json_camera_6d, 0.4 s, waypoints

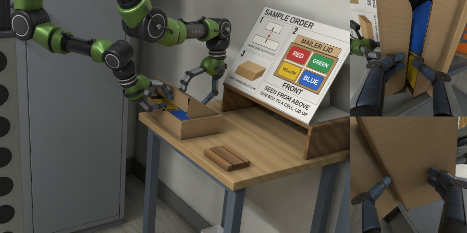R 67 -75 1814, -56 83 2, -75 -50 -44, 78, tips 0 -47 146, 12 48 147, -12 48 146. L -33 -53 1752, 77 32 56, -45 88 11, 15, tips 0 16 145, 12 -17 147, -12 -16 147. Base. Camera 706, 7 -92 -38
{"right": {"position": [0.067, -0.075, 1.814], "rotation": [0.351, 0.258, -0.900, -0.748, -0.502, -0.435], "gripper": 0.078, "thumb": [0.000, -0.047, 0.146], "index": [0.012, 0.048, 0.147], "middle": [-0.012, 0.048, 0.146]}, "left": {"position": [-0.033, -0.053, 1.752], "rotation": [0.457, 0.336, -0.824, -0.453, 0.885, 0.110], "gripper": 0.015, "thumb": [0.000, 0.016, 0.145], "index": [0.012, -0.017, 0.147], "middle": [-0.012, -0.016, 0.147]}, "base": [0.000, 0.000, 0.000]}

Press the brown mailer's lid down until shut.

{"right": {"position": [0.060, -0.066, 1.814], "rotation": [0.332, 0.282, -0.900, -0.827, -0.371, -0.421], "gripper": 0.079, "thumb": [0.000, -0.049, 0.146], "index": [0.012, 0.048, 0.146], "middle": [-0.012, 0.046, 0.146]}, "left": {"position": [-0.040, -0.038, 1.754], "rotation": [0.458, 0.335, -0.824, -0.472, 0.877, 0.094], "gripper": 0.021, "thumb": [0.000, 0.016, 0.145], "index": [0.012, -0.019, 0.148], "middle": [-0.012, -0.023, 0.148]}, "base": [0.000, 0.000, 0.000]}
